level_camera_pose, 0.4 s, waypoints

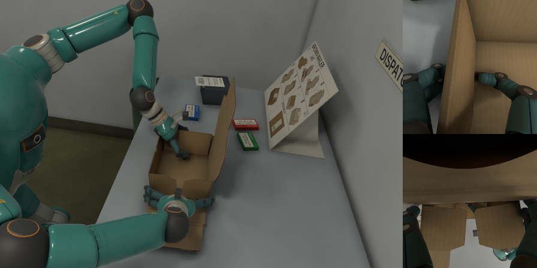R 23 708 691, 6 50 86, -100 1 6, 126, tips 0 -90 137, 12 88 137, -12 89 137. L 46 726 910, 66 75 -4, -5 -1 -100, 26, tips 0 22 129, 12 -22 131, -12 -21 131. Base. Camera 1537, 7 58 81, 99 -12 0
R506677423506550586400501506126t500500500i500500500m500500500 L512682478566575496495499400026t500500500i500500500m500500500 B500500500

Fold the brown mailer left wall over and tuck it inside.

R506677423507551586400501507126m500497502 L511682478568573495495497400026i500501499m500499503
